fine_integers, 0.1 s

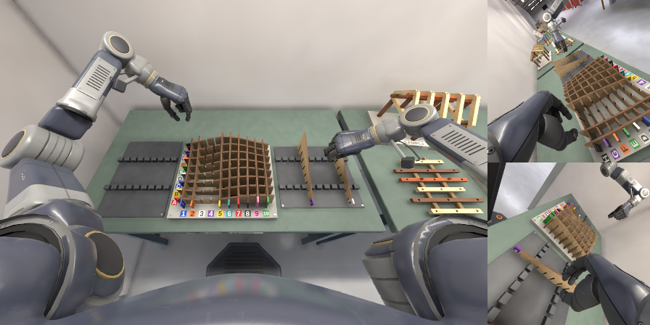R 451 -340 160, 22 1 -98, 0 100 1, 16, tips 15 32 124, 24 63 125, 6 62 125, -10 40 66, -21 39 60. L 558 224 250, -5 0 -100, 0 100 0, 9, tips 15 -30 124, 15 -64 125, 6 -44 74, -10 -40 66, -22 -39 59. Base. Head 0 57. Camera 104 0 661, 54 0 -84, 0 -100 0
45081,-34009,15955,8,29248,79,1567,1483,3176,12424,2405,6257,12526,632,6228,12522,-961,4017,6593,-2132,3884,5974,55750,22436,25035,-10,-30890,1,946,1477,-2956,12401,1525,-6411,12544,617,-4393,7436,-985,-4034,6592,-2168,-3900,5937,0,0,0,14,10000

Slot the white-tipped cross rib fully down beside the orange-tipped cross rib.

46087,-39392,15771,-5,29346,-39,1545,1456,3156,12459,2403,6261,12525,630,6232,12519,-964,4051,6517,-2113,3886,5983,55752,22387,25035,-6,-30892,-27,933,1487,-2939,12403,1448,-6425,12547,608,-4380,7431,-987,-4039,6608,-2075,-3908,5856,19,-17,-2,11,9994
